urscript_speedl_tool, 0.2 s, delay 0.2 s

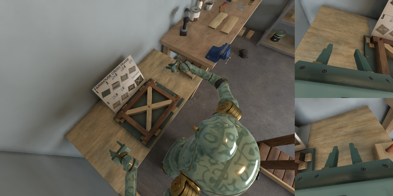R 145 966 810, -62 56 54, 66 1 75, 30. L -265 916 98, -65 58 50, 61 0 79, 60. Base. Camera 1912, -5 89 45, 100 5 0

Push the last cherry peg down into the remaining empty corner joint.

speedl(in_tool([0.004, 0.220, 0.002, -0.49, -0.06, 0.34]), a=5) # right
rq_move(185) # right
speedl(in_tool([0.000, 0.000, 0.000, 0.00, 0.00, 0.00]), a=5) # left
rq_move(117) # left
set_base([0.000, 0.000, 0.00])
